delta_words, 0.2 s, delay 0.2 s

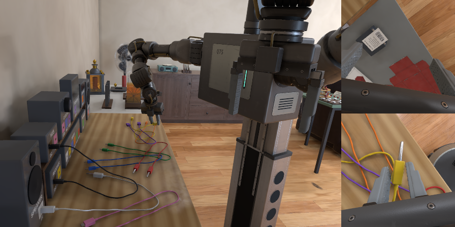R -54 449 1287, 18 91 36, 96 -8 -26, 26. L 171 119 412, 0 100 0, 77 0 -64, 110. Base. Camera 534, 2 29 96, 100 -6 0

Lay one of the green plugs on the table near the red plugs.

R left 61 up 12 near 55 tipnear 10 ccw 25 tipright 6 close 1 L down 1 tipaway 0 B500500500
